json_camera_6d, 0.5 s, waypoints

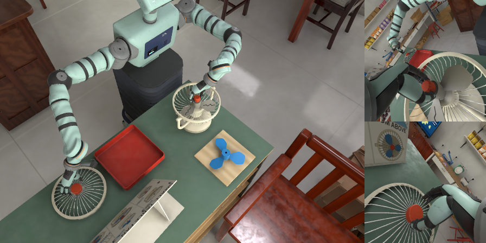R -449 270 1168, 0 52 85, -54 71 -44, 58, tips 13 4 105, 18 75 106, 3 75 106. L 68 -110 1304, 0 52 85, 90 -37 23, 25, tips 12 -20 104, 18 -57 105, 4 -58 106. Base. Camera 1230, 1 -53 -85
{"right": {"position": [-0.449, 0.270, 1.168], "rotation": [0.839, 0.465, -0.282, -0.544, 0.713, -0.442], "gripper": 0.058, "thumb": [0.013, 0.004, 0.105], "index": [0.018, 0.075, 0.106], "middle": [0.003, 0.075, 0.106]}, "left": {"position": [0.068, -0.110, 1.304], "rotation": [-0.433, -0.770, 0.468, 0.901, -0.370, 0.226], "gripper": 0.025, "thumb": [0.012, -0.020, 0.104], "index": [0.018, -0.057, 0.105], "middle": [0.004, -0.058, 0.106]}, "base": [0.000, 0.000, 0.000]}

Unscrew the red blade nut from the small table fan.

{"right": {"position": [-0.448, 0.269, 1.168], "rotation": [0.835, 0.470, -0.286, -0.550, 0.707, -0.444], "gripper": 0.058, "thumb": [0.013, 0.004, 0.105], "index": [0.018, 0.076, 0.106], "middle": [0.003, 0.075, 0.106]}, "left": {"position": [0.067, -0.110, 1.303], "rotation": [-1.000, -0.026, 0.009, 0.027, -0.855, 0.519], "gripper": 0.008, "thumb": [0.013, -0.032, 0.102], "index": [0.018, -0.049, 0.103], "middle": [0.004, -0.053, 0.104]}, "base": [0.000, 0.000, 0.000]}
